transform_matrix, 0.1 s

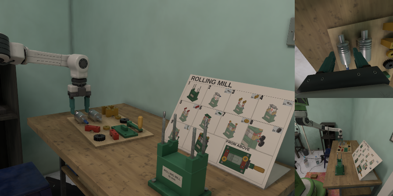R 788 -316 61, 0 0 -100, 22 -98 0, 57. Base. Camera -355 -210 393, 91 -35 -23, -35 -93 4
matrix: 0.976 0.217 -0.002 0.788 0.217 -0.976 0.001 -0.316 -0.002 -0.002 -1.000 0.061; gripper: 0.057
base: 0.000 0.000 0.000

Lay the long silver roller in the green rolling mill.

matrix: 0.976 0.218 -0.002 0.788 0.218 -0.976 0.000 -0.316 -0.002 -0.001 -1.000 0.042; gripper: 0.017
